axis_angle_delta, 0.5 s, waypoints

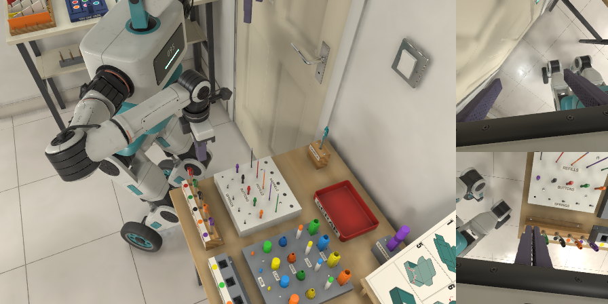R 331 -239 143, 1 1 -100, 66 -75 0, 3. L 316 306 285, 0 0 -100, 0 -100 0, 128. Base. Camera 618 -839 988, -20 59 -78, 95 33 0

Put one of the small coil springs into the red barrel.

right position: -3.1 -2.6 -1.1; rotation: -0.60 0.80 0.01 0.6; gripper: 0.0
left position: 0.0 0.0 0.0
base: 0.0 0.0 0.0
